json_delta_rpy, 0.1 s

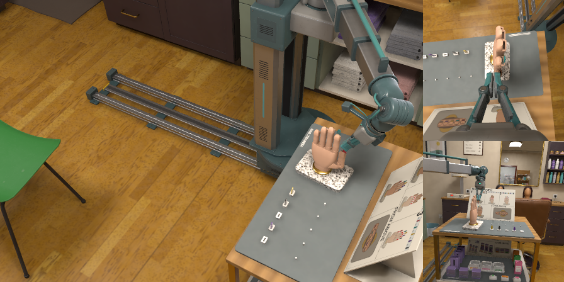R 392 -583 980, -48 2 -88, 5 100 0, 1. Base. Camera 652 -1618 2165, -40 53 -75, 84 53 -7

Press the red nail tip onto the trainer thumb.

{"arm": {"position": {"x": -1.9, "y": 2.4, "z": -2.3}, "grip": 0.00}}
